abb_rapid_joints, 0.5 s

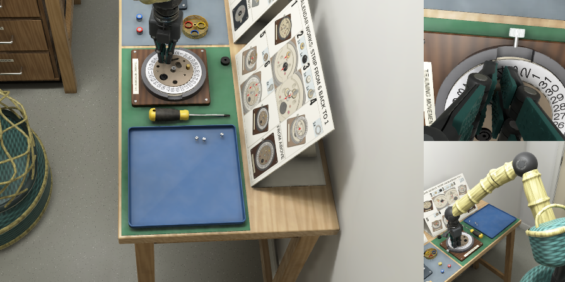R joints 147 19 17 110 -36 -46 -38, 699 -212 54, 0 0 -100, 93 -36 0, 8. Torso joints 556. Camera 476 -1299 1396, 18 50 -85, 97 -23 7
MoveAbsJ [146.7,18.9,16.8,110.1,-35.5,-46.1,-38.0], vmax, fine, tool0;
g_MoveTo 7.6;
Set_torso [556.1];

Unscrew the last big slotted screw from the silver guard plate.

MoveAbsJ [142.3,31.7,28.2,112.1,-51.5,-55.2,-87.4], vmax, fine, tool0;
g_MoveTo 0.0;
